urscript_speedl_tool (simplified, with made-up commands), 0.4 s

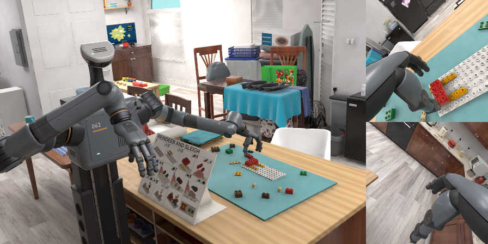R -161 454 1056, 0 100 0, 62 0 -78, 96, tips 17 -13 122, 29 106 123, 6 107 125, -18 107 121. L 303 767 1847, 0 100 1, -83 0 -56, 72, tips 16 -2 123, 28 -91 124, 6 -91 125, -13 -40 66. Base. Camera 862, -2 30 95, 100 8 0

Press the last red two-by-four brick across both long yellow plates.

right: speedl(in_tool([0.000, 0.000, 0.000, 0.00, 0.00, 0.00]), a=5)
right: rq_move(0)
right: set_thumb([0.000, 0.000, 0.000])
right: set_index([0.000, 0.000, 0.000])
right: set_middle([0.000, 0.000, 0.000])
right: set_ring([0.000, 0.000, 0.000])
left: speedl(in_tool([-0.001, 0.000, -0.001, 0.00, 0.00, 0.00]), a=5)
left: rq_move(64)
left: set_thumb([0.000, 0.000, 0.000])
left: set_index([0.000, 0.000, 0.000])
left: set_middle([0.000, 0.000, 0.000])
left: set_ring([0.000, 0.000, 0.000])
set_base([-0.010, 0.000, -0.003])
